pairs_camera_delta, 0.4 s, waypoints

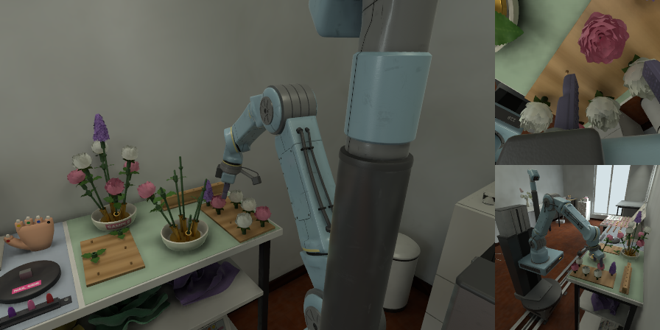R -75 97 993, -23 91 35, 7 -34 94, 61. Base. Camera 534, 0 -94 -35

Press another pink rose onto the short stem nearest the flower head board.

position x=-4 y=+7 z=+3 rotation rx=+0.2 ry=+0.3 rz=-0.3 | base forward=+0 left=+0 turn_left=+0.0
